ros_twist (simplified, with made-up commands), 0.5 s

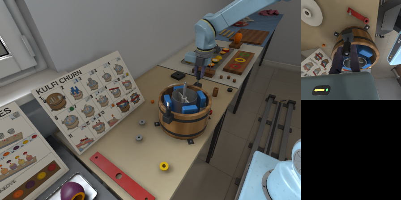R 478 -230 196, 0 -1 -100, -100 0 0, 18. Base. Camera 243 393 564, 52 -59 -62, -78 -62 -6

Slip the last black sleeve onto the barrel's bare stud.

twist: {linear: {x: 0.001, y: 0.000, z: -0.056}, angular: {x: 0.00, y: 0.00, z: 0.00}}
gripper: {position: 0.000}
cmd_vel: {linear: {x: 0.000, y: 0.000}, angular: {z: 0.000}}
